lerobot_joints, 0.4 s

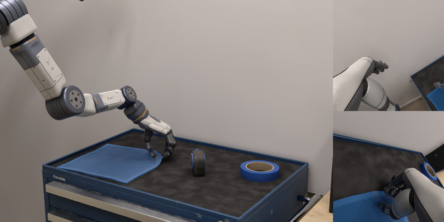R joints 19 18 -12 68 -11 -62 58, 508 -324 16, 2 -2 -100, 70 -71 3, 22, tips 14 27 124, 21 63 126, 4 64 125, -13 63 121, -28 65 109. L joints 111 -5 -71 64 67 -101 65, 487 -95 504, 0 0 -100, -100 0 0, 96, tips 15 12 123, 21 -106 124, 4 -106 125, -13 -107 122, -28 -104 102. Torso joints 845. Camera -861 -1299 611, 79 55 -26, 57 -82 -1
{"right_j1.pos": 19.3, "right_j2.pos": 18.2, "right_j3.pos": -11.6, "right_j4.pos": 68.4, "right_j5.pos": -11.5, "right_j6.pos": -61.8, "right_j7.pos": 58.5, "right_grip.pos": 23, "right_thumb_x.pos": 14.3, "right_thumb_y.pos": 26.9, "right_thumb_z.pos": 123.9, "right_index_x.pos": 21.1, "right_index_y.pos": 62.8, "right_index_z.pos": 125.6, "right_middle_x.pos": 4.1, "right_middle_y.pos": 64.2, "right_middle_z.pos": 124.9, "right_ring_x.pos": -12.7, "right_ring_y.pos": 63.0, "right_ring_z.pos": 121.4, "right_little_x.pos": -27.9, "right_little_y.pos": 65.3, "right_little_z.pos": 109.4, "left_j1.pos": 111.4, "left_j2.pos": -4.9, "left_j3.pos": -70.9, "left_j4.pos": 64.5, "left_j5.pos": 66.7, "left_j6.pos": -100.9, "left_j7.pos": 64.6, "left_grip.pos": 100, "left_thumb_x.pos": 15.0, "left_thumb_y.pos": 12.0, "left_thumb_z.pos": 123.1, "left_index_x.pos": 21.1, "left_index_y.pos": -105.6, "left_index_z.pos": 124.2, "left_middle_x.pos": 4.0, "left_middle_y.pos": -106.2, "left_middle_z.pos": 125.3, "left_ring_x.pos": -12.6, "left_ring_y.pos": -106.9, "left_ring_z.pos": 121.5, "left_little_x.pos": -28.1, "left_little_y.pos": -104.4, "left_little_z.pos": 102.2, "t1.pos": 845.5}

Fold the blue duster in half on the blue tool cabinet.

{"right_j1.pos": 18.4, "right_j2.pos": 17.9, "right_j3.pos": -11.7, "right_j4.pos": 69.0, "right_j5.pos": -11.5, "right_j6.pos": -62.4, "right_j7.pos": 58.7, "right_grip.pos": 8, "right_thumb_x.pos": 15.4, "right_thumb_y.pos": 34.1, "right_thumb_z.pos": 124.5, "right_index_x.pos": 21.1, "right_index_y.pos": 53.1, "right_index_z.pos": 125.7, "right_middle_x.pos": 4.1, "right_middle_y.pos": 55.7, "right_middle_z.pos": 125.6, "right_ring_x.pos": -12.7, "right_ring_y.pos": 54.9, "right_ring_z.pos": 121.4, "right_little_x.pos": -28.0, "right_little_y.pos": 55.2, "right_little_z.pos": 109.4, "left_j1.pos": 111.4, "left_j2.pos": -5.0, "left_j3.pos": -70.9, "left_j4.pos": 64.2, "left_j5.pos": 66.7, "left_j6.pos": -100.8, "left_j7.pos": 64.4, "left_grip.pos": 100, "left_thumb_x.pos": 15.0, "left_thumb_y.pos": 12.0, "left_thumb_z.pos": 123.1, "left_index_x.pos": 21.1, "left_index_y.pos": -105.6, "left_index_z.pos": 124.2, "left_middle_x.pos": 4.0, "left_middle_y.pos": -106.2, "left_middle_z.pos": 125.3, "left_ring_x.pos": -12.6, "left_ring_y.pos": -106.9, "left_ring_z.pos": 121.5, "left_little_x.pos": -28.1, "left_little_y.pos": -104.4, "left_little_z.pos": 102.2, "t1.pos": 845.3}
